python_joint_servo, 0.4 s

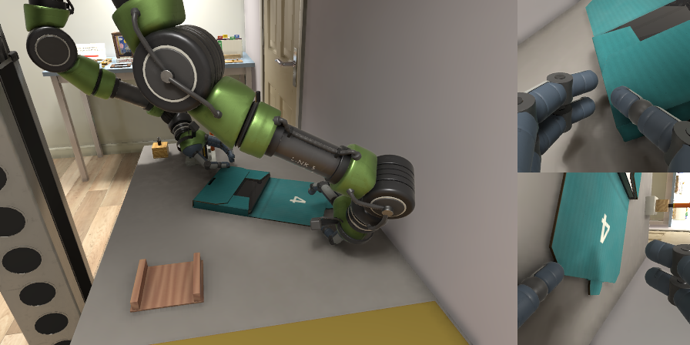R joints 31 16 50 24 -80 -124, 469 -267 48, 5 92 -39, 2 39 92, 62, tips 0 -40 145, 12 39 146, -12 40 146. L joints 8 -19 79 58 -78 -35, 370 65 40, 67 -65 -36, -73 -52 -43, 10, tips 0 14 146, 12 -13 147, -12 -13 147. Torso joints 779. Base. Camera 111 -755 453, 35 81 -47, 91 -41 -1
right.servo_j([0.534, 0.285, 0.873, 0.425, -1.405, -2.172])
right.gripper.move(0.062)
right.move_thumb(0.000, -0.040, 0.145)
right.move_index(0.012, 0.039, 0.146)
right.move_middle(-0.012, 0.040, 0.146)
left.servo_j([0.134, -0.328, 1.380, 1.017, -1.354, -0.603])
left.gripper.move(0.010)
left.move_thumb(0.000, 0.014, 0.146)
left.move_index(0.012, -0.013, 0.147)
left.move_middle(-0.012, -0.013, 0.147)
torso.move(0.779)
base.move(0.000, 0.000, 0.000)

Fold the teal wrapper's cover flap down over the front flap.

right.servo_j([0.511, 0.263, 0.903, 0.426, -1.403, -2.147])
right.gripper.move(0.064)
right.move_thumb(0.000, -0.041, 0.145)
right.move_index(0.012, 0.040, 0.146)
left.servo_j([0.115, -0.323, 1.358, 1.013, -1.324, -0.602])
left.gripper.move(0.026)
left.move_thumb(0.000, 0.030, 0.149)
torso.move(0.778)
